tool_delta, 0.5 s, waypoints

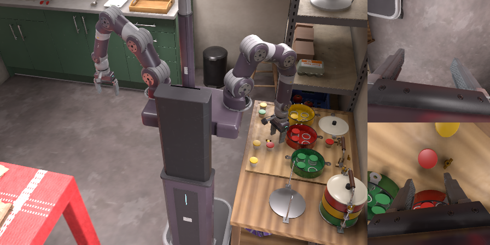R 424 1305 1323, 1 100 0, -44 0 90, 60. L -469 1130 1539, 0 100 0, -96 0 27, 94. Base. Camera 1396, -3 67 75, 100 5 0

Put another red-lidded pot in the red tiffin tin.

R534503507500500497500 L499499499 B500500500
